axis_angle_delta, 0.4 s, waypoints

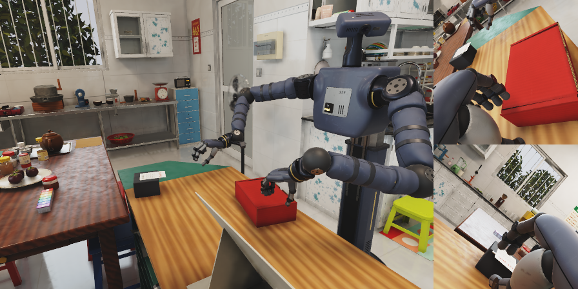R 619 -297 875, 67 1 -74, 74 8 67, 36, tips 16 21 124, 23 72 126, 6 72 125, -10 40 66, -21 39 59. L 525 148 873, -1 -20 -98, -16 97 -19, 56, tips 15 -12 125, 21 -83 126, 4 -82 125, -12 -82 122, -27 -83 110. Base. Camera 1054 769 1299, -42 -86 -29, -89 45 -3

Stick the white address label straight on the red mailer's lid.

right position: 4.8 -4.6 -0.3; rotation: 0.07 -0.65 -0.76 17.6; gripper: 2.3; thumb: -0.1 0.6 0.0; index: 0.0 -0.7 0.0; middle: 0.0 -0.7 0.0; ring: 0.0 0.0 0.0; little: 0.0 0.1 0.0
left position: 0.4 0.6 0.1; rotation: -0.41 -0.12 -0.91 1.5; gripper: 4.8; thumb: 0.0 -0.2 0.0; index: 0.0 0.3 0.0; middle: 0.0 0.2 0.0; ring: 0.0 0.1 0.0; little: 0.0 0.0 0.0
